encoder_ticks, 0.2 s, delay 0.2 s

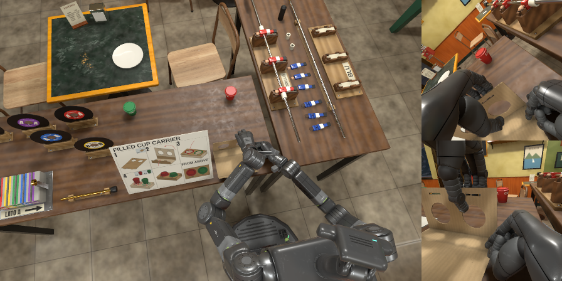R joints 17 10 -33 91 19 -27 42, 529 29 11, 29 69 -66, 93 -5 36, 0, tips 21 44 80, 17 48 125, 6 43 75, -10 40 66, -22 39 60. L joints 43 15 -43 102 9 -86 42, 546 66 101, 17 -1 -99, -98 6 -17, 42, tips 15 -18 124, 21 -75 126, 4 -76 125, -13 -74 122, -27 -75 109. Torso joints 314. Base. Camera 120 331 1357, 35 -7 -93, -19 -98 1
2246,2163,1674,3079,2261,1744,2529,0,21,44,80,17,48,125,6,43,75,-10,40,66,-22,39,60,2532,2223,1557,3207,2151,1073,2524,42,15,-18,124,21,-75,126,4,-76,125,-13,-74,122,-27,-75,109,314,0,0,2048

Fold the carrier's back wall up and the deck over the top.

2251,2166,1674,3085,2265,1727,2530,0,21,44,80,17,49,125,6,43,75,-10,40,66,-22,39,60,2685,2120,1574,2864,2252,1064,2452,26,15,-22,124,21,-72,125,4,-73,125,-13,-73,122,-27,-74,109,313,0,0,2048
